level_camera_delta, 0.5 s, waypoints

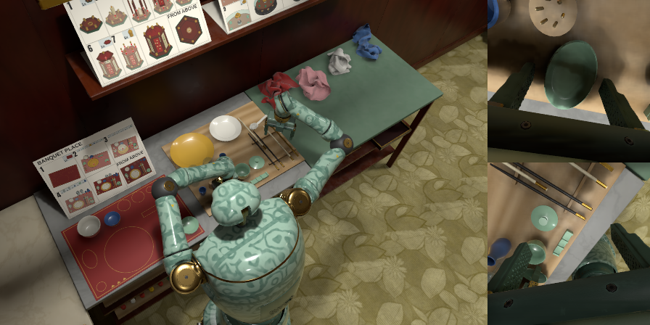R 196 1394 1031, -1 100 1, 98 1 -21, 99. L -29 1595 854, 1 100 0, 81 -1 59, 81. Base. Camera 1627, 3 84 54, 100 -3 0

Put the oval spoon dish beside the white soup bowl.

R500500500 L500506500500500500465 B500500500
